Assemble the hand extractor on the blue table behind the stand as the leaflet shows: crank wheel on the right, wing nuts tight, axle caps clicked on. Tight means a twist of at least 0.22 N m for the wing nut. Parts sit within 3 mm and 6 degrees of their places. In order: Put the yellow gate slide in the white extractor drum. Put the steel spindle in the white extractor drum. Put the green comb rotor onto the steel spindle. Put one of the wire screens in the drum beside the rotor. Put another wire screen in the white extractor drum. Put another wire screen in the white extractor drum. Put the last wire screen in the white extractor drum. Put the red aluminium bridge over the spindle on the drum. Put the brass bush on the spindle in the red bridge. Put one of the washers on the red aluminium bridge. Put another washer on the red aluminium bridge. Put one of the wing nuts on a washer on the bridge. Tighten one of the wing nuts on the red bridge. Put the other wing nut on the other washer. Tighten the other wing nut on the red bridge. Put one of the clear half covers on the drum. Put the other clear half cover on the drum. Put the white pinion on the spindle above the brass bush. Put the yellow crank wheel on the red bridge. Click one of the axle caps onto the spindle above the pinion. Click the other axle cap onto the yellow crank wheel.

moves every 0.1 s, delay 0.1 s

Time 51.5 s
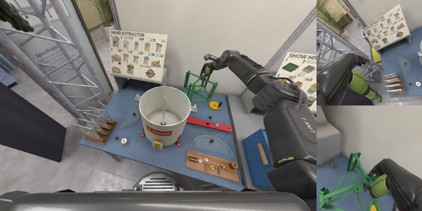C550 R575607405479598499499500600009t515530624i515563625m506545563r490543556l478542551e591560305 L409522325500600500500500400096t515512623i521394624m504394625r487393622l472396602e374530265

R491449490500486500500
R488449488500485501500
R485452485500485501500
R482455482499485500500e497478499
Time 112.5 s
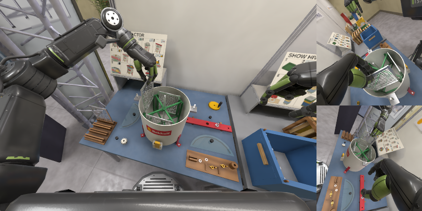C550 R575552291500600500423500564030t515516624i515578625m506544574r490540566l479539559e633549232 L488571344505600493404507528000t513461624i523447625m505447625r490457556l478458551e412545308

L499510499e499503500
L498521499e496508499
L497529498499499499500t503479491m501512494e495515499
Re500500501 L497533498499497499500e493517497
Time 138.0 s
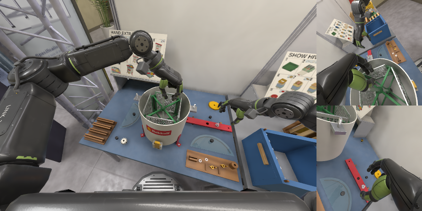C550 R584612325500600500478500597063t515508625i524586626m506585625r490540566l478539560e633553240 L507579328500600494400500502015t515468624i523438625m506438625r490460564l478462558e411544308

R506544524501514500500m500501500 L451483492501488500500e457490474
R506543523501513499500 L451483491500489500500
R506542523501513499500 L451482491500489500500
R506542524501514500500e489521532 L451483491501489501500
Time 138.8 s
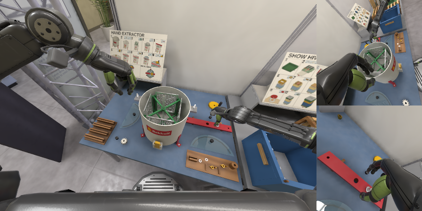C550 R590649345499600499516501599065t515507625i523586626m506586625r490540566l478539560e627569262 L467565322501600498405500469014t515468624i523438625m506438625r490460566l478461560e381541282

R501530505501506500500 L451482491501489501500e480500463
R500516501 L451482491501489501500e483503465
R500504500 L452483491500489501500e486504467
L452484491500489501500e489504469
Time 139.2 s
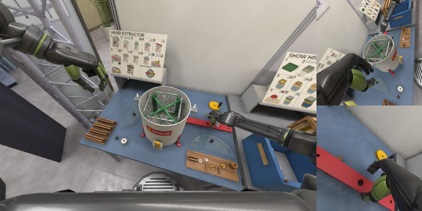C550 R592663348499600500525500597065t515507625i523586626m506586625r490540566l478539560e622577267 L445558319501600499412501453014t515468624i523438625m506438625r490460566l478461560e372542266

L454486492500489501500e491504471
L467489495501490501500e495502481
L482492497501493501500e498501491
L493495498500496501500e499501497
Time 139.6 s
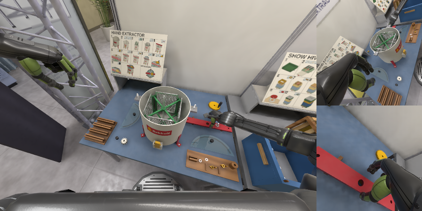C550 R592662349499600500526500597065t515507625i523586626m506586625r490540566l478539560e623577268 L427552316501600500421501439014t515468624i523438625m506438625r490460566l478461560e368544253

hold
hold
hold
hold
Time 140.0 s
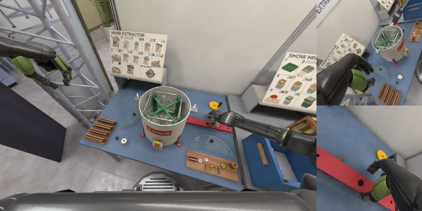C550 R591663349499600500526500597065t515507625i523586626m506586625r490540566l478539560e622577268 L425551316500600500423500436014t515468624i523438625m506438625r490460566l478461560e367544252

hold
L501499499
R500498498 L502499499
hold
R500499499
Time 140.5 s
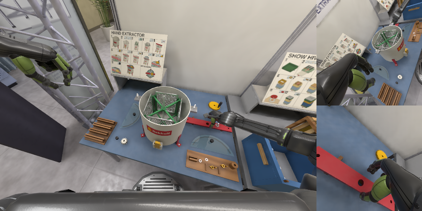C550 R591662348499600500526500597065t515507625i523586626m506586625r490540566l478539560e622577267 L425551316500600500423500436014t515468624i523438625m506438625r490460566l478461560e367544253

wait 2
R500500499
R499502499
R499504500
R499505500
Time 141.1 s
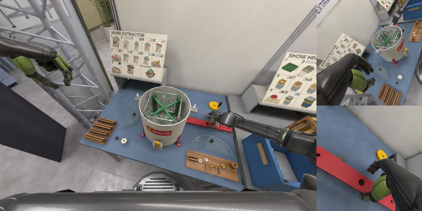C550 R591664348499600500526500597065t515507625i523586626m506586625r490540566l478539560e622578268 L425551316500600500423500436014t515468624i523438625m506438625r490460566l478461560e367544253

R499505499500501499500
R498504499
R498504499
R499505499
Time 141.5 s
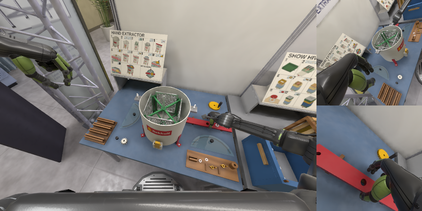C550 R590666348500600500526500596065t515507625i523586626m506586625r490540566l478539560e621580269 L425551316500600500423500436014t515468624i523438625m506438625r490460566l478461560e367544253

R500505499
R500504499
R500504499
R500504499
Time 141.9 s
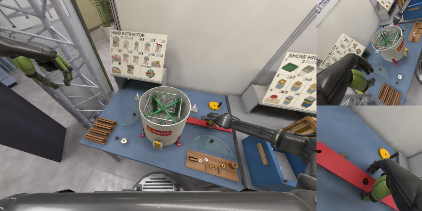C550 R590668348500600500526500596065t515507625i523586626m506586625r490540566l478539560e620581269 L425551316500600500423500436014t515468624i523438625m506438625r490460566l478461560e367544253

R500502500
R500501500
R500502499
R500502499
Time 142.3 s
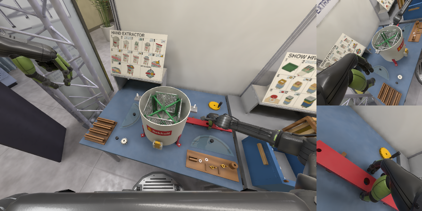C550 R590670348500600500526500596065t515507625i523586626m506586625r490540566l478539560e620581269 L425551316500600500423500436014t515468624i523438625m506438625r490460566l478461560e367544253

R500502499
R500499499
hold
hold
hold
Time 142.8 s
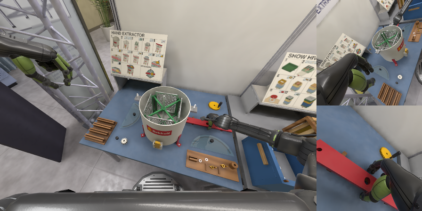C550 R590670348500600500526500596065t515507625i523586625m506586625r490540566l478539560e620582269 L425551316500600500423500436014t515468624i523438625m506438625r490460566l478461560e367544253

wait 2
Rt500504500i500496500m500495500
hold
Ri500495500m500495500
Rt500504500i500495500m500495500
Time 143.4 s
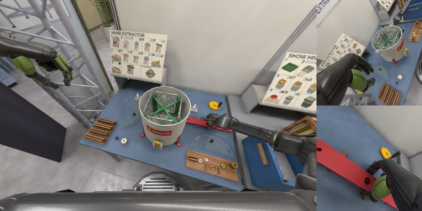C550 R590670348500600500526500596058t515510625i523583625m506582625r490540566l478539560e620582269 L425551316500600500423500436014t515468624i523438625m506438625r490460566l478461560e367544253

Ri500495500m500495500
Rt500499500i500495500m500495500
Ri500495500m500495500
Ri500495500m500495500
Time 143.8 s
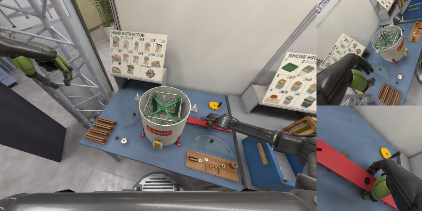C550 R590670348500600500526500596052t515510625i523578626m506576625r490540566l478539560e620582269 L425551316500600500423500436014t515468624i523438625m506438625r490460566l478461560e367544253

Ri500495500m500495500
Ri500495500m500495500
Ri500494500m500495500
Ri500494500m500495500
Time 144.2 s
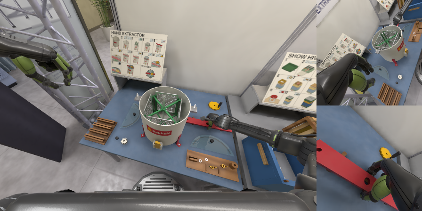C550 R590670348500600500526500596047t515509625i523572626m506570625r490540566l478539560e620582269 L425551316500600500423500436014t515468624i523438625m506438625r490460566l478461560e367544253

Ri500494500m500501500
Ri500494500m500501500
Rt500514499i499494498m500493498r500500499l501500499
Rt502532494i498486495m500484494r500500497l501500497
Rt504546486i497478491m499478490
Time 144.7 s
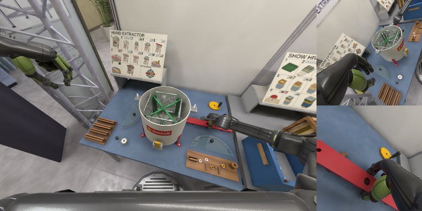C550 R590670348500600500527500596043t515510625i524568626m506569625r490540566l478539560e620582269 L425551316500600500423500436014t515468624i523438625m506438625r490460566l478461560e367544253

Rt504545485i497478491r500500497l501500497
Rt504538485i497475491m499480492r500500497l501501497
hold
Rt505538484m500483492r500500497l500500498
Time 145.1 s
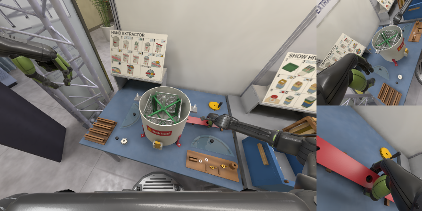C550 R590670349501600500526500596022t514523624i522562623m506558623r490540562l479540555e620582269 L425551316500600500423500436014t515468624i523438625m506438625r490460566l478461560e367544252

Rr500500497l500500498
hold
R499498499500500500500i498477491r500501498l500501498
hold
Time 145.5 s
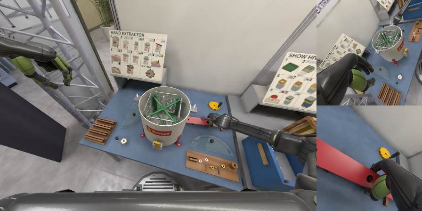C550 R591670349501600500527499596021t513525623i522562624m510558623r491540558l479540553e619582269 L425551316500600500423500436014t515468624i523438625m506438625r490460566l478461560e367544252

R499498498t507536485i496476491l500501499
Ri494479492m495484491r499502499l500501499
R500499499500500500500
Rt510534486
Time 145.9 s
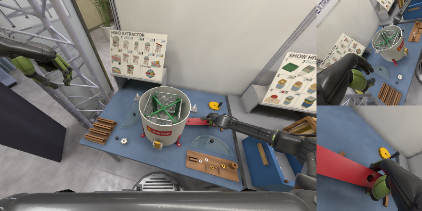C550 R591670349502600500527499596016t512527622i527559623m510557623r490541556l478541551e619582269 L425551316500600500423500436014t515468624i523438625m506438625r490460566l478461560e367544252

hold
hold
Rt509529488i496482493m496486492r500502500
Rt504513497i498492498m498495498r500501500
Rt500499500i500501500m500501500r500499500
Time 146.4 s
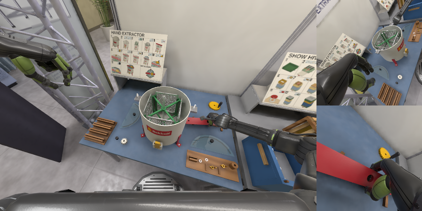C550 R592670350504600500527499596015t513527622i524559623m509555623r490542555l478541551e619582270 L425551316500600500423500436014t515468624i523438625m506438625r490460566l478461560e367544252

Rt500497500i500503500m501503500
Rt500496500i500504500m501504500
Rt501487501i501515501m502520501r500499502l500499503
Rt502478501i501526501m500529501r500499505
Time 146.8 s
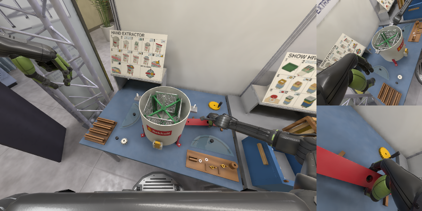C550 R591671349503600500527499596026t512522623i525565624m510560623r490541555l478541551e619582270 L425551316500600500423500436014t515468624i523438625m506438625r490460566l478461560e367544253

Rt503478500i500527500m496531499r500500508l501498506
Rt502489500i498522499m495523498
Rt501503501i497505500m496504501r500500503l500500503
Rt500507501i499494501m499493502r500500502l500500502
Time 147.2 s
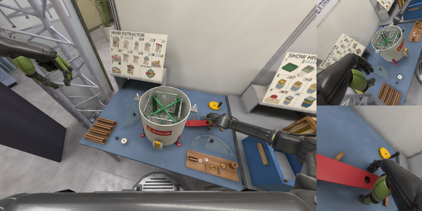C550 R591670349502600500527499596079t515500624i525594624m507594623r490540563l479539557e619582270 L425551316500600500423500436014t515468624i523438625m506438625r490460566l478461560e367544253

Ri500491501r500500502l500500502
Rt500503500m500495501l500500503
Rt500503500r500500502
Ri500499500m500499500
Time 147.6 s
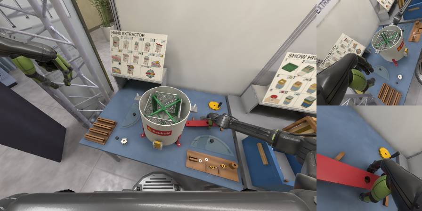C550 R591670349502600500527499596066t515506624i524587625m506587625r490540565l479539560e619582270 L425551316500600500423500436014t515468624i523438625m506438625r490460566l478461560e368544253

Rl501500501
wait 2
R500498499
R499491498500500502500l500499499
R497480496500500503500
R497472496t500499500l500500499
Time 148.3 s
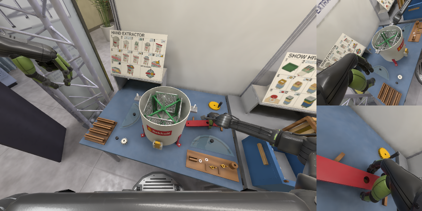C550 R591666349500600500527500596064t515508624i524587625m506586625r491540566l479539560e621580268 L425551316500600500423500436014t515468624i523438625m506438625r490460566l478461560e367544253

R499469498
R500485500
R500506500
R500511499
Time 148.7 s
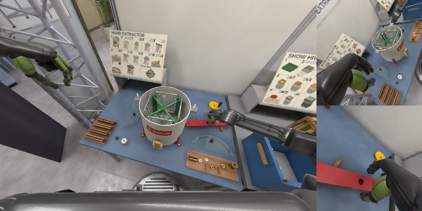C550 R591660349500600500527500596064t515507624i524587625m506586625r491540566l479539560e623577267 L425551316500600500423500436014t515468624i523438625m506438625r490460566l478461560e367544253

R500505499
hold
hold
R499492500500495500500
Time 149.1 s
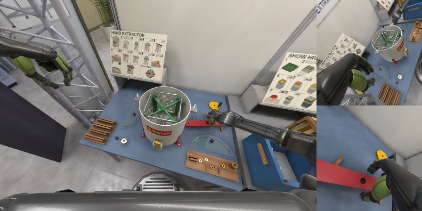C550 R590662348500600500527500596064t515507624i524587625m506586625r491540566l479539560e622578267 L425551316500600500423500436014t515468624i523438625m506438625r490460566l478461560e367544253

R499487501500489500500
R498485503500485500500
R497487503500484500500
R499500502500487500500
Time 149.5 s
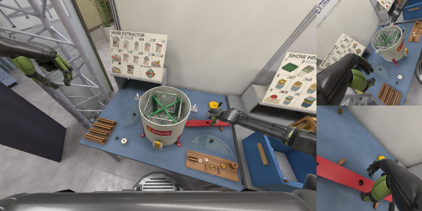C550 R589657350500600500507500600064t515507624i524587625m506586625r491540566l479539560e624574266 L425551316500600500423500436014t515468624i523438625m506438625r490460566l478461560e367544253

R500513500500492500500
R499512499
R500504499500499500500
R500499499
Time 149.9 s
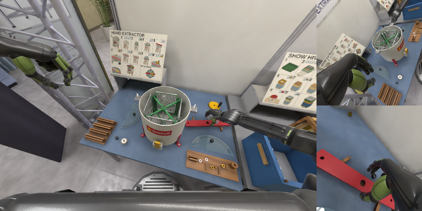C550 R589661350500600500499500600064t515507624i524587625m506586625r491540566l479539560e623575267 L425551316500600500423500436014t515468624i523438625m506438625r490460566l478461560e367544253

hold
hold
R501501499
R501504499
R500505499
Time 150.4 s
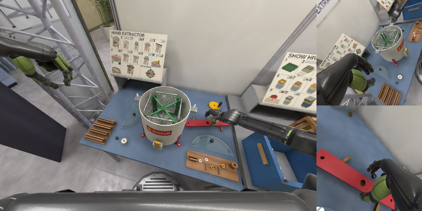C550 R589661350500600500499500600064t515507624i524587625m506586625r491540566l479539560e623575267 L425551316500600500423500436014t515468624i523438625m506438625r490460566l478461560e367544253

R500504499
R500504499e499499503
R500505499
R500505499
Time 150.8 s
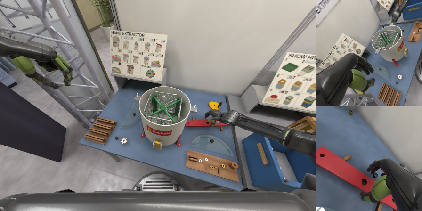C550 R590664350500600500499500600064t515507624i524587625m506586625r491540566l479539560e622576268 L425551316500600500423500436014t515468624i523438625m506438625r490460566l478461560e367544253

R500505498
R500504499500499500500
R500504499
R500504499
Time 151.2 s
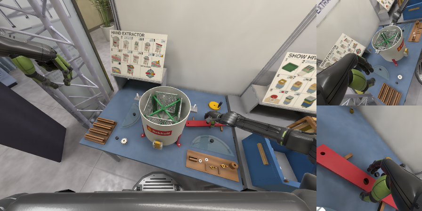C550 R590666350500600500498500600064t515507624i524587625m506586625r491540566l479539560e622577269 L425551316500600500423500436014t515468624i523438625m506438625r490460566l478461560e367544253

hold
R500501500
R500502499
R500502499
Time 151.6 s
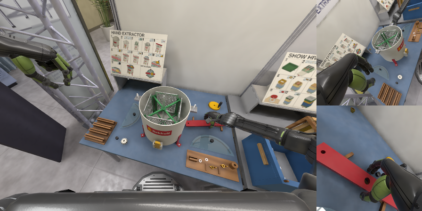C550 R590667350500600500498500600064t515507624i524587625m506586625r491540566l479539560e622578269 L425551316500600500423500436014t515468624i523438625m506438625r490460566l478461560e367544253

R500502499
R500502499
R500502499
hold
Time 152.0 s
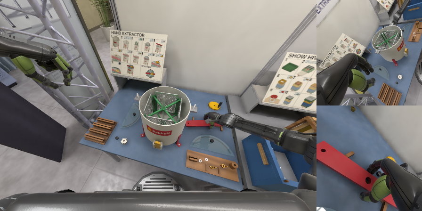C550 R590669349500600500498500600064t515507624i524587625m506586625r491540566l479539560e621579269 L425551316500600500423500436014t515468624i523438625m506438625r490460566l478461560e367544253

hold
Rt500503500i500496500m500496500
Rt500505500i500495500m500495500
Ri500495500m500495500
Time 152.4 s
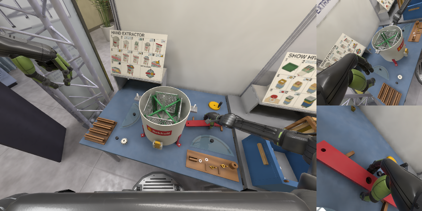C550 R590669350500600500498500600061t515509624i524584625m506584625r491540566l479539560e621579269 L425551316500600500423500436014t515468624i523438625m506438625r490460566l478461560e367544253

Rt500504500i500495500m500495500
Rt500504500i500495500m500495500
Rt500504500i500495500m500495500
Rt500504500i500495500m500495500
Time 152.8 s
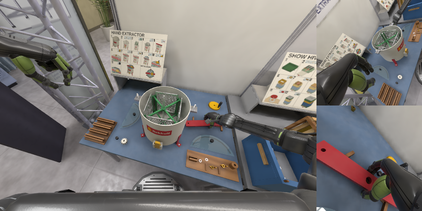C550 R590669350500600500498500600048t515515624i524577625m506577625r491540566l479539560e621579269 L425551316500600500423500436014t515468624i523438625m506438625r490460566l478461560e367544253

Rt500504500i500495500m500495500
Ri500498500m500498500
Rt502522496i499490498m500490497r499500498l500500498
Rt503539488i498482496m499482494r500500497l500500497
Rt504545483i498478494m499478492r500500497
Rr500500497l501500497
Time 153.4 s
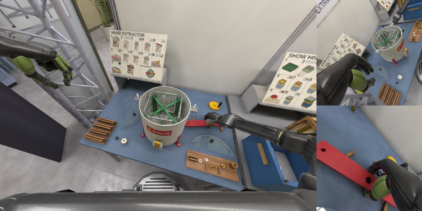C550 R590669349500600500498500600042t515518624i524575625m506575625r490540564l479539558e621579269 L425551316500600500423500436014t515468624i523438625m506438625r490460566l478461560e367544253

Rt505537483i497474492m500486495r500500497
Rm500488497r500500497l501501498
Rt506538482i497478494r500500497l500500498
Rt506539481i498481495m499491497r500501497l500500498
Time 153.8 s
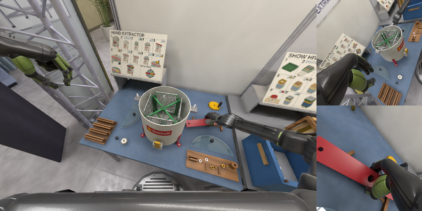C550 R590670349501600500498500600020t514527623i523566623m506559621r491539560l479539555e621579269 L425551316500600500423500436014t515468624i523438625m506438625r490460566l478461560e367544253

hold
Rt506538482i498480494r499501499l500501498
hold
R499497500
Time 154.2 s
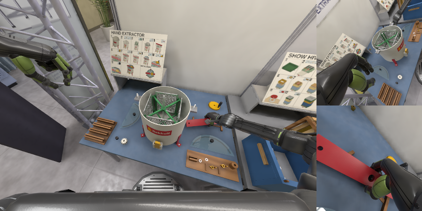C550 R590670349501600500498500600018t514529623i524566624m506558621r491540557l479540552e621579269 L425551316500600500423500436014t515468624i523438625m506438625r490460566l478461560e367544253

Rr500502500l500501499
hold
hold
R500487499r499502500l500501500
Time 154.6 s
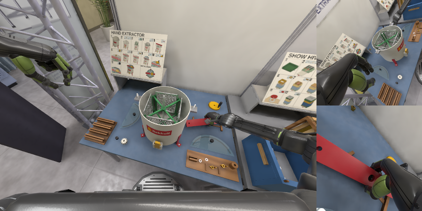C550 R589669350501600500498500600016t514530623i524565623m506557621r490541556l478541551e621579269 L425551316500600500423500436014t515468624i523438625m506438625r490460566l478461560e367544253

R500473499500501501500
R499459500
R500450500500502501500t506529485i498489497m500494497
R500443500501503501500
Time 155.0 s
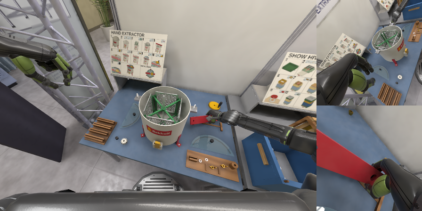C550 R589660349501600500499500600006t514535621i523557621m506555621r490543555l478542551e623574267 L425551316500600500423500436014t515468624i523438625m506438625r490460566l478461560e367544253

R499443499500503500500
R499444500500503500500
R499445500e506480493
R500445500500502500500e504481496
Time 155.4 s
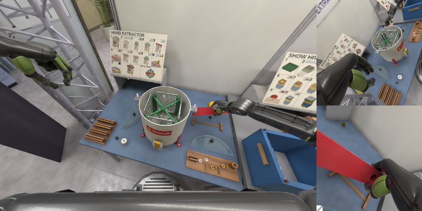C550 R589636350500600500504500600007t514535622i523558622m506555621r490543555l478542551e628565263 L425551316500600500423500436014t515468624i523438625m506438625r490460566l478461560e367544253

R500444500500503500500t507530484i498490497m499493496
R500444500500503501500
R499444500500503501500
R498445500500503500500
